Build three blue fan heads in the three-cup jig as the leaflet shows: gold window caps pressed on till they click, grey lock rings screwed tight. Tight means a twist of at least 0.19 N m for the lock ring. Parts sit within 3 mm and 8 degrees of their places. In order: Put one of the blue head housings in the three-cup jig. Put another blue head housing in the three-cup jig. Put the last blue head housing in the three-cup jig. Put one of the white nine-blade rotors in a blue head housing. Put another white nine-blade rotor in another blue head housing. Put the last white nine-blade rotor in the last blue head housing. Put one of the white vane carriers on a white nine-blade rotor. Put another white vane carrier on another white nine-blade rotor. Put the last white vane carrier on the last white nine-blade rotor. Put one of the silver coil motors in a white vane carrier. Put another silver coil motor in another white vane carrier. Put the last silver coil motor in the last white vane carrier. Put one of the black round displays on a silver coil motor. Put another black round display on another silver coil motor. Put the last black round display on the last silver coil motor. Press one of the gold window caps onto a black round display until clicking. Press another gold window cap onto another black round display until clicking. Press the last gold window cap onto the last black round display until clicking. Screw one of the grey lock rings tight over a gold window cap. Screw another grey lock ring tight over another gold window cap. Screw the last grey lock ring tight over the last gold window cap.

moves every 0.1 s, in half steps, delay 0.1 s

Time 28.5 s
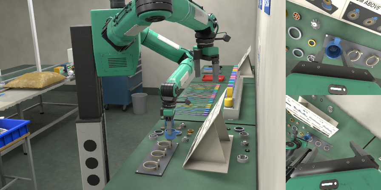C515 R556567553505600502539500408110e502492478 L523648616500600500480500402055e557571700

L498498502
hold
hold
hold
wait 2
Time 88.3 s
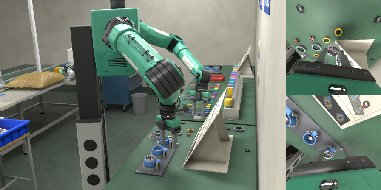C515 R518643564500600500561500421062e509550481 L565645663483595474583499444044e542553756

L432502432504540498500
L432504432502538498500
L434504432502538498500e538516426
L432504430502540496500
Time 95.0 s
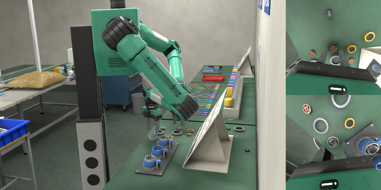C515 R503658645501600500562499421062e533597558 L540660674500600500581500442039e538561755

hold
L498498496
R498500498
hold
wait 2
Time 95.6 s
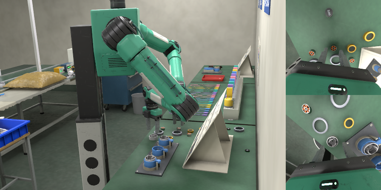C515 R503658644501600500562499421062e533597558 L540660673500600500581500442039e538562755

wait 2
R498508502
R498518504
R498528504
R498532502
R498528500
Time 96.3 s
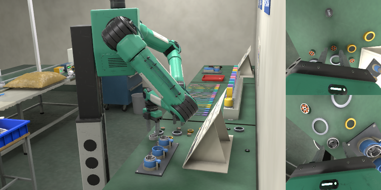C515 R503662645501600500562499421062e531598559 L540660673500600500581500442039e538562755

R498520500
R498510498
hold
hold
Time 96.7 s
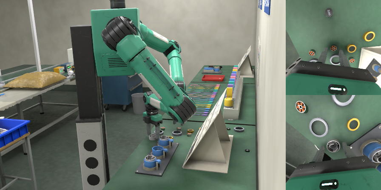C515 R503666645501600500562499421062e530599559 L540660673500600500581500442039e538562755

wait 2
R498498498500500500460
R498498498500500500460
R500500500500500500460
R500500500502500500490
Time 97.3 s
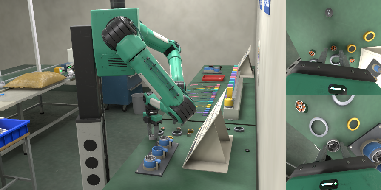C515 R503666645500600500562499421045e530599559 L540660673500600500581500442039e538562755

R498488496502502500490
R497470490500506500490e509492489
R498452470500520500500e506492470
R501440442500542500500e492494436
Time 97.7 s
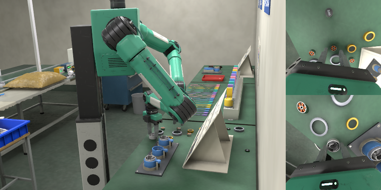C515 R503662644501600500559500419045e531598556 L540660673500600500581500442039e538562755

R501438418500560502500e475498409
R501440404498568502500e462496398
R503452402498568500500e456494394
R507466407498564500500e452488398
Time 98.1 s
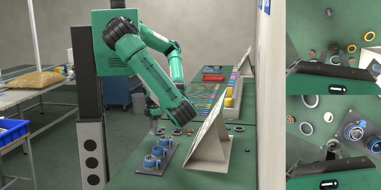C515 R504651630500600501526501404045e527598541 L540660673500600500581500442039e538562755

R511480409498562500500e450482399
R515490407498560500500e446476399
R517502403498562500500e440468395
R520510399500564500500e434458395
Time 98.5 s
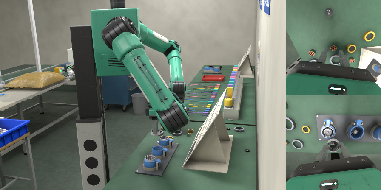C515 R506646611500600500481500402045e516594519 L540660673500600500581500442039e538562755

R519516401500564500500e432452402
R519518407500560500500e437450415
R516518423498548500500e450456437
R511516445498534498500e466468458
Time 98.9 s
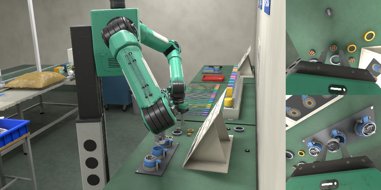C515 R510648591500600500440500420045e502585499 L540660673500600500581500442039e538562755

R504510468500520498500
R501504486500510500500
hold
hold
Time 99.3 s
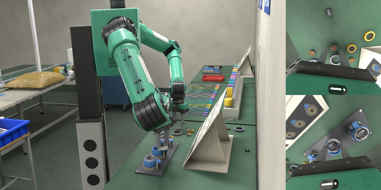C515 R512651582500600500427500432045e497580493 L540660673500600500581500442039e538562755

R498498502
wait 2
R498498502
R498498504
hold
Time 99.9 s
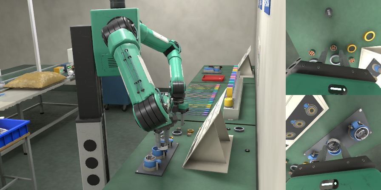C515 R512651583500600500427500432045e497580493 L540660673500600500581500442039e538561755

hold
hold
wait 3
R487500511 L500504500
R477500521 L500512498
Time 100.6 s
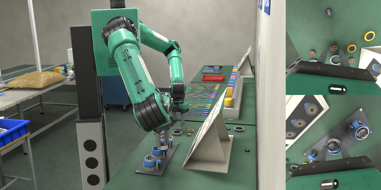C515 R511651584500600500427500432045e497581494 L540660673500600500581500442039e538562755

R473500526 L500518498
R479502521 L498520498
R485504515 L498516500
R490506509 L498512500
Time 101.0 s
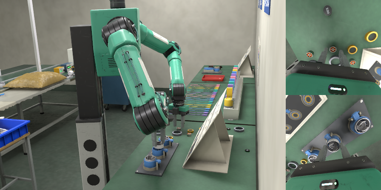C515 R507651588500600500427500432045e497585497 L540664673500600500581500442039e538563754

R494512502
R496520500
R496522500
R498518502
